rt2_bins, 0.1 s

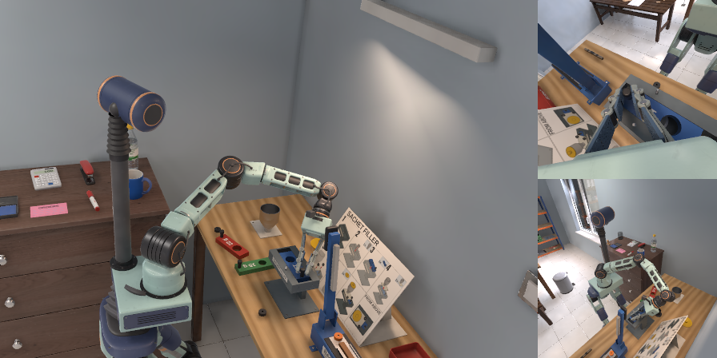R 491 -57 960, -47 -57 -67, -78 63 1, 19. Base. Camera -209 -1370 2099, 33 81 -48, 94 -33 9

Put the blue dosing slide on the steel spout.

0 128 128 128 128 128 128 193 128 128 128
